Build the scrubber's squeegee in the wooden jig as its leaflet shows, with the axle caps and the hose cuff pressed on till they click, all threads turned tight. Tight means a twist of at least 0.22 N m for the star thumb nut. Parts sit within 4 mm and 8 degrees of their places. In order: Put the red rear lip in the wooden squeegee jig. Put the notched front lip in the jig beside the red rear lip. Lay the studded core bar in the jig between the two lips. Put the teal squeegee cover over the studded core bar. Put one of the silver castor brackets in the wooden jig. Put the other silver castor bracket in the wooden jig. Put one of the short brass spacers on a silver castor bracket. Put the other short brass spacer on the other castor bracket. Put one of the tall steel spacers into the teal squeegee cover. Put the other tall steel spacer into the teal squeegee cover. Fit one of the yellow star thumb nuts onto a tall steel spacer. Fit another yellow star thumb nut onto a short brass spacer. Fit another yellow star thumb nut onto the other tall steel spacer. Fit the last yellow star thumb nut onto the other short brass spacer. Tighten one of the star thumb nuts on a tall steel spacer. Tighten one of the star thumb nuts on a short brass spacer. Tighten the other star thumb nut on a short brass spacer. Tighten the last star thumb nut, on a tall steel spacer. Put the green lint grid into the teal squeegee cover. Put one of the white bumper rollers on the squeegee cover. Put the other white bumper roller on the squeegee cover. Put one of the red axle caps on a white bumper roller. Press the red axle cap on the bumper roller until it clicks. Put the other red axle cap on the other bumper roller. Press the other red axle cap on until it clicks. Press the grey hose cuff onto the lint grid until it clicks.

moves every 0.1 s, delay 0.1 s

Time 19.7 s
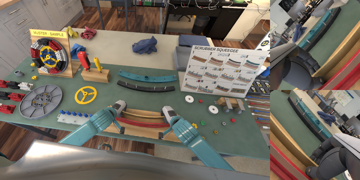C555 R540650308498599514492486599013t515532624i521561625m504561625e590606220 L482650316505599513464514408014t515468624i521439625m505439626e414607243

R501502502t500497501 Lt500505501
L499502501
Lt500503501
R500502500500500499500t500499501
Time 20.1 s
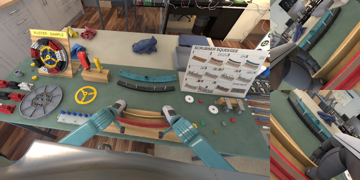C555 R541650309498599514492486599015t516531625i521561625m504561625e590606221 L483650317505599513464514408016t515470624i521439625m505439626e414607243

Lt499502501
Rt499500500 Lt499501501
hold
R501500501t499500500 L499500501
R502487503 L499489502t499501501
R504474508500500502500t499500500 L499477506t499500501
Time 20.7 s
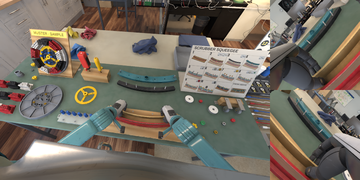C555 R541650309499599514492486599014t515531625i521561625m504561625e590606221 L482649317505599513464514408016t515470625i521439625m505439626e414607243

R508474516498499510500t500501500 L499475519499500497500t500497499
R513481524496498519500 L498481534496500492500
R516487529495498528500 L497488541491501482500t501497499
R516491528495498534500 L496491542488501474500t500499500
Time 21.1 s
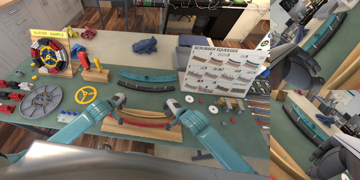C555 R544640316480597510492488599014t515532625i521561625m504561625e599601228 L482640327513599509465513407014t515468624i521439625m505439626e412605254

R515492526496498534500 L495492543487501471500
R516492526496499530500 L495493545488501472500
R513495520497500521500 L495494543490501475500
R506498510499501510500 L496496537492500480500
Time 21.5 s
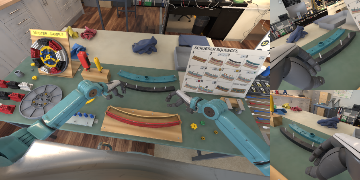C555 R549636327439579503494492600013t515532625i521561625m504561625e609593236 L482637344550586491468509406013t515467625i521439625m505439626e407598269

L497497524495499487500
L499498510
hold
R500500500 L501501500500500500500
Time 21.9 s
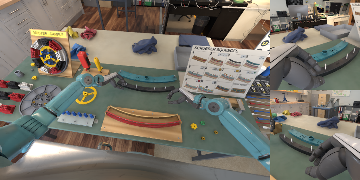C555 R549636328435576503495492600013t515532625i521561625m504561625e609593236 L482635353563576486469508405013t515467625i521439625m505439626e409597273

hold
hold
L500500499t500502500i500497501m499499500
Lt500512502i501486503m499492501
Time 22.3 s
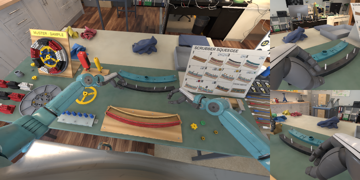C555 R549635328435576503495492600013t515532625i521561625m504561625e609593236 L482635352563576486469508405014t515468625i521438626m504439626e409597273

Lt500528502i502470502m500476503
Lt500537499i502465499m502467502
Lt500532496i502472496m503467498
Li501484496m502477496
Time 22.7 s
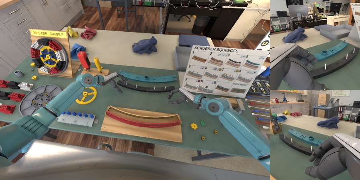C555 R549636328435576503495492600013t515532625i521561625m504561625e609593236 L482635352563576486469508405085t515504625i523401626m506406628e409597273

Lm501488497
hold
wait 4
Ri500501500
Rt500494501i501509502m500504501
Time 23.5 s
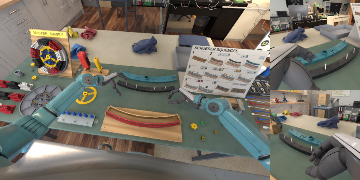C555 R549636328435576503495492600013t515532625i521561625m504561625e609593236 L482636352563576486469508405096t515512623i524394624m507394625e409597273

Rt500479502i502525503m501517503
Rt500465500i502535500m502532502
Rt500463497i502533497m502534500
Ri501521496m502528497
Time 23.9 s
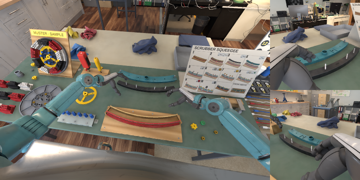C555 R549636328435576503495492600079t515500626i523596627m505591628e609593236 L482636352563576486469508405096t515512623i524394624m507394625e409597273

hold
hold
hold
Rm500501500
hold
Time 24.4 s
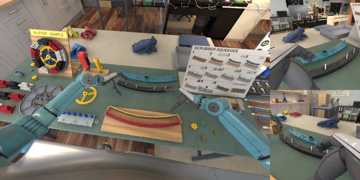C555 R549636328435576503495492600096t515488623i524606624m506606625e609593236 L482636352563576486469508405096t515512623i524394624m507394625e409597273

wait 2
B508500500
B523500500
B537500500
B542500501
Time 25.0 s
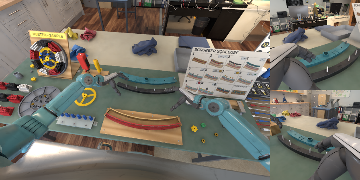C555 R549635328435576503495492600096t515488623i524606624m506606625e609593237 L482635353563576486469508405096t515512623i524394624m507394625e409597274

B536500501
B520500500
hold
hold
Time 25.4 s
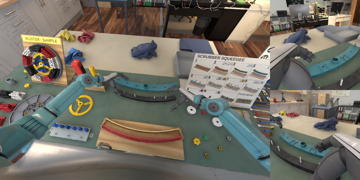C555 R549636328435576503495492600096t515488623i524606624m506606625e608593236 L482636352563576486469508405096t515512623i524394624m507394625e409597273

hold
hold
hold
hold
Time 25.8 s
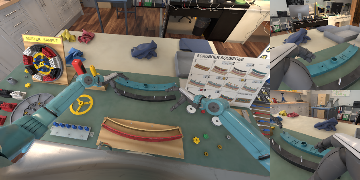C555 R549636328435576503495492600096t515488623i524606624m506606625e609593236 L482636352563576486469508405096t515512623i524394624m507394625e409597273

hold
hold
hold
hold
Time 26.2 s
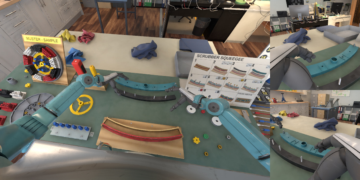C555 R549636328435576503495492600096t515488623i524606624m506606625e609593236 L482636352563576486469508405096t515512623i524394624m507394625e409597273

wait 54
R500500501i500499500 Lt500498501i500502501m500501500
R501503509t500505501i500494501m500494500 L500503500t500488501i500510501m500507500
R502506518t500511501i500489501m500488500 L500506501t500483501i500515501m500512500
R503508526t500513501i501492500m500488500 L500509502i500512500m500513500
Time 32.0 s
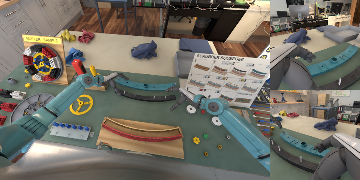C555 R549636331435576503495492600095t515491624i523599626m506603625e607593239 L482636352563576486469508405089t515504624i524402626m506398625e410597273

R504509530t500513500i501494498m500488500 L500509502t500488500i500511500m500513500
R504508527t500512500i500493499m500488500 L499508501t500487500i500512500m500512500
R503506520t500512500i500490500m500488500 L499506501t500487500i500512500m500512500
R501503510t500512500i500488500m500488500 Lt500489500i500512500m500512500
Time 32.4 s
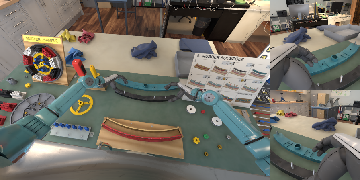C555 R551640342435576503495492600065t515508624i524588625m506586625e602594249 L481640353563576486469508405056t515487624i524418625m506415625e411597273

Rt500511500i500489500m500488500 Lt500491500i500512500m500512500
Rt500510500i500488500m500488500 Lt500491500i500512500m500512500
R501500500t500509500i500488500m500488500 Lt500491500i500505500m500512500
Rt500509500i500488500m500495500 Lt500493500i500506500m500505500
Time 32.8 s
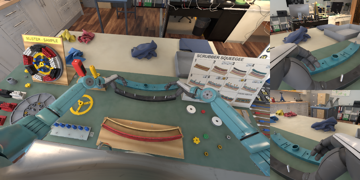C555 R551640344435576503495492600036t515521624i524573626m506571626e601594250 L482640353563576486469508405029t515476624i524432626m506430625e411598273

Rt500508500i500494500m500494500 Lt500497500m500504500
Rt500504500i500496500 Lt501501500i500501500m500501500
Rt500501500m500499500 Lt501490497i499505498m500507498
R500507500t501508498i499495499m500496499 L500507500t500498499i500502499m500501499
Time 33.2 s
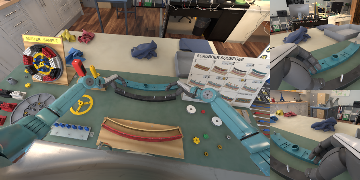C555 R551640344435576503495492600020t515529625i524564626m506564626e601594250 L482640353563576486469508405021t515471624i524436625m506436625e411598273

R500518500t500501500i500499500m500499500 L500518499t501490498i500506499m500504499
R500526500 L500526499t501487496i499507498m499505498
R500527500m500501500 L500527500t501490497i499505498m500505498
R500520500t500499500i500501500 L500520500t499509503i501495502m500496502
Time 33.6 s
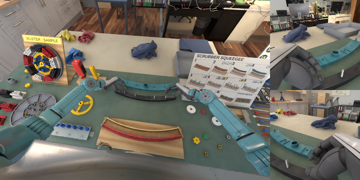C555 R551648344435576503495492600017t515531624i524562626m506563625e597597250 L481648353563576486469508405000t516458621i523444623m506442623e415599273

Lt498514504i501493502
Lt499512503i501494502
R500500500 Lt500504501i500498501
Rt500505500i500494500m500495500 L500500500t500495500i500504500m500505500
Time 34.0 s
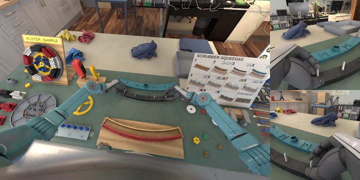C555 R551652344435576503495492600018t515530624i524563626m506563625e596597251 L482652353563576486469508405018t515470624i524436626m506437625e416600273

Li500506500
Rt500505500i500494500m500495500 Lt500494500i500507500m500505500
Rt500504500i500494500m500495500 Lt500496500i500506500m500505500
Rt500504500i500494500m500495500 Lt500496500i500507499m500505500
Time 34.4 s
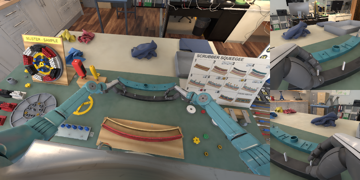C555 R551652344435576503495492600007t515535624i524557626m506558625e596597251 L481652353563576486469508405007t515464624i524442626m506442626e416600273

Rt500504500i500494499m500495500 Lt500496500i500504499m500506499
Rt500504500m500495500 Lt500496500i500500499m500505500
Rt500502499m500499499 Lt500499499i499502499m500501499
Rt501506497i499496498m500499498 Lt501495498i499504499m500502498
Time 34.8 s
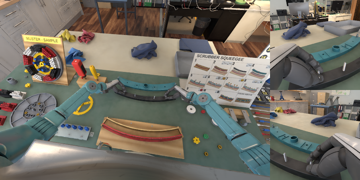C555 R551652344435576503495492600000t515538625i525552626m506552626e596597251 L482652353563576486469508405000t515461625i524446625m506447626e416600273

Rt501506498
Ri499496499m500499500
hold
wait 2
R500487497 L499487498
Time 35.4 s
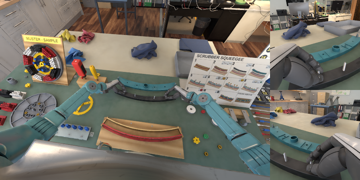C555 R551652344435576503495492600000t515539624i525552626m506552625e596597251 L482652353563576486469508405000t515461624i524447625m506447625e416600273

R499474493 L499474493
R497469480t501507498m500498499 L497469480t500495498
R496471466i498495499 L495471466t500494498
R494478456t501508497i498495498m500497498 L494478457t501493498
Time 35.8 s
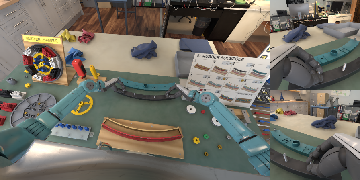C555 R550642337436577503495492600000t515539624i525552626m507553625e605594242 L481642347563577486469508405000t515461624i524447625m507447625e406598266

R494485452 L493486453i499503499m500503499
R493492451 L493492451
R494496451 L493496450
R494498450 L493498450
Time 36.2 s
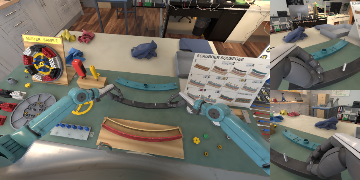C555 R547637318436577503496492600000t515539624i524552626m507553625e611592225 L478637327563577486469508405000t515461624i524447625m507447625e396596250

R493499450 L493499450
R493499451 L493499451
R494499452 L493499453
R495499459 L494499460
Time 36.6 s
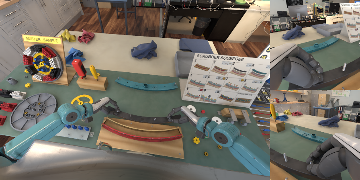C555 R545636296436576503496492600000t515539624i524552626m507553625e613587207 L475636306563576486469508405000t515460624i524447626m507447625e389591234

R496499469 L496499469
R498499484 L498499483
hold
R500500500
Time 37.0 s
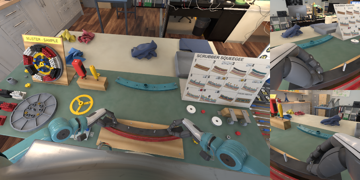C555 R543636286435576503496492600000t515539624i524552626m507553625e614584201 L474636295563576486469508405000t515461624i524447626m507447625e387588227

hold
hold
hold
L499500500
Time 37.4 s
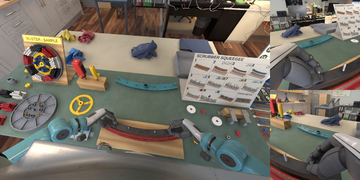C555 R543636285435576503495492600000t515539624i524552626m507553625e614584201 L474636295563576486469508405000t515461624i524447626m507447625e387588227

R500500499 L499500499
hold
hold
hold
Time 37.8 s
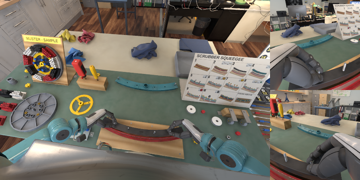C555 R543636285435576503495492600000t515539624i524552626m507553625e614584201 L474636295563576486469508405000t515461624i524447626m507447625e386587227

R500500501498500500500 L500500502498501500500
R500500502496500501500 L499501503496501500500
R500501502 L499502502
R500503501t502508497m499498499 L500503500498500500500
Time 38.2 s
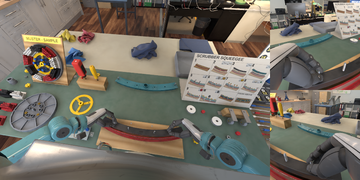C555 R543636286435576500495496600000t515539624i524552626m507553625e614585202 L473637295563576483468505405000t515461624i524447626m507447625e386587229

R500504499 L500504500
R500505499 L499505500
R500507500 L499506500
R500507500 L500507500
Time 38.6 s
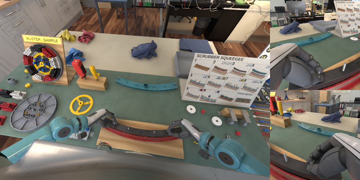C555 R543639285435576500495496600000t515539624i524552626m506553625e613585202 L473639295563576482468504405000t515461624i524447626m507447625e386588230

R501504500 L500504500
hold
hold
hold
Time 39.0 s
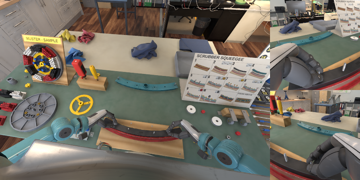C555 R543640286435576500495496600000t515539624i524552626m506553625e613586203 L473640295563576482468504405000t515461624i524447626m507447625e387588230

R501500500499500499500 L500502500
L500504500
R500501500499501499500 L500505501499500499500
R500502500 L499505501
R499502500500500499500 L498504500500500499500
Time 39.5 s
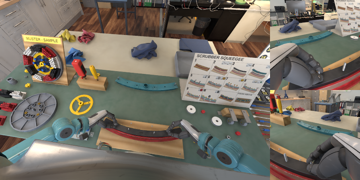C555 R543641285436577500496497600000t515539624i524552626m506553625e612587202 L474642295563575481468503405000t515461624i524447625m507447625e387588231

R499502500 L498501500
R500503500500500501500 L499500500500500501500
R501505500500500502500
R501505500 L500502500500500501500
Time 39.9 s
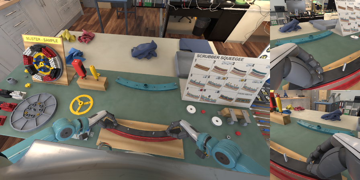C555 R543642286436576500496497600000t515539624i524552626m506553625e612587203 L473643295563575481468503405000t515461624i524447626m507447625e387588231

R501505500t502506499i499496499m500498500 L501504500t502495499i499503499
Rt501502500i500499500m500499500 Lt501498500i500501500m500501500
Rt500499500i500501500m500501500 Lt500501500i500499500m500499500
Rm500502500 Li500499500m500498500
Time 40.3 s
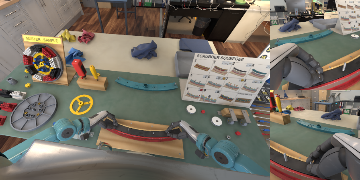C555 R543644286435576500496497600000t515538624i525553626m506553625e612587203 L473644295563576481468503405000t515461625i524446626m507447625e387589231

Rt500498500i500502500m500503500 Lt500502500i500498500m500497500
Rt500498500i500502500m500503500 Lt500503500i500497500m500497500
Rt500494500i500507499m500506500 Lt500506500i500493500m500493500
Rt500495500i499508499m500506500 Li500493500
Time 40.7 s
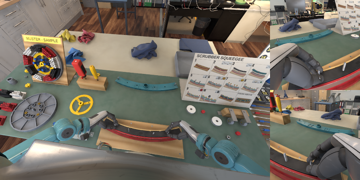C555 R543644286435576500496497600005t515536624i524555626m506556625e612587203 L473644295563576481468503405005t515464624i524444626m507443625e387589231

Rt500497500m500505500
Rt500499500
Lt500501500
hold
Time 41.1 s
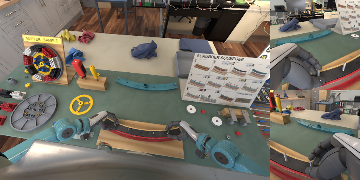C555 R543644286435576500496497600015t515532624i523562625m506562625e612587203 L473644295563576481468503405016t515468624i524437626m507438625e387589231

hold
R500487503 L500487503
R501475508t500496500i500503500m500504500 L501475508500500501500t500503500i500498500m500497500
R502479523500500497500t500491500i500509500m500509500 L505478522501500503500t500508500i500492500m500492500
R503489539501500493500t500486500i500514500m500514500 L509489538503500506500t500513500i500487500m500487500
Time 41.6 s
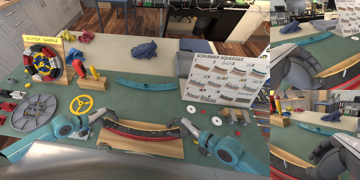C555 R543637290436577500496497600023t515528624i523566625m506566625e613587206 L474637300561577482468503405022t515472624i524435626m507435625e388590233

R503496549501500488500t500483500i500517500m500516500 L512496548504500511500t500516500i500484500m499484500
R502499552501500484500t500484500i500516500m500516500 L512499550505500515500t500517500i500484500m499483500
R502501553501500484500t500489500i500510500 L512500551506500515500m500489500
R503501554502500485500 L513502552506500514500
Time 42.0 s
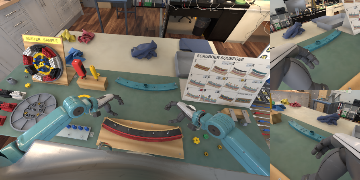C555 R545637312453588501495497600061t515510624i524585625m506585625e605597224 L479637321546588487467503406060t515490625i524416626m506415625e400599250

R503502554502499486500 L513503552505500513500
R503503554501500487500 L513502552505500513500
R503503553501500486500 L513502552506500513500
R502503553502500486500 L513503552506499513500
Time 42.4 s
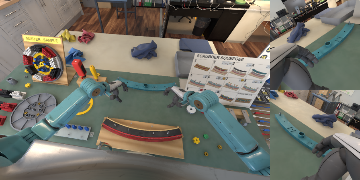C555 R547638335472596501493496600064t515507624i524586625m506586625e596599245 L484638343528596494466504406063t515493624i524414626m507414625e414601269

R502504553502500485500 L513505551506499514500
R502506552502500484500 L513506550506500515500
R502509549503500485500 L512509547506500514500
R501512544503500488500 L510512542506500511500
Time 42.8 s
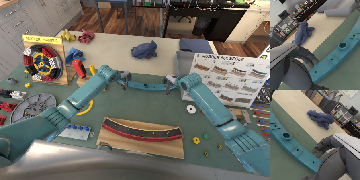C555 R549641357493600504492496600064t515507624i524586625m506587625e585595265 L488641365507600501466504406063t515493624i524414626m507414625e430596285

R501517533502500493500 L508517532504500506500
R502519522501500497500 L505519522
R502514511 L502514511501500500500
hold
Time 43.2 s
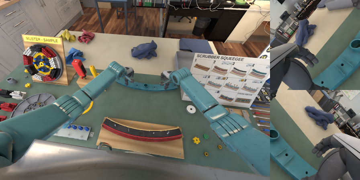C555 R549647368500600505492495600064t515507624i524586625m506587625e577591274 L490647375502600505466505406063t515493624i524414626m507414625e440592291

hold
hold
R499512500 L500512500
R499523500 L500523501
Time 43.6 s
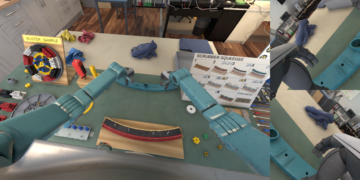C555 R549649368500600505492495600064t515507624i524586625m506587625e576591274 L490649376502600505466505406063t515493624i524414626m507414625e440592291

R499527500 L500527501
R500524500 L500523500
R499514500 L500514499
L500505500
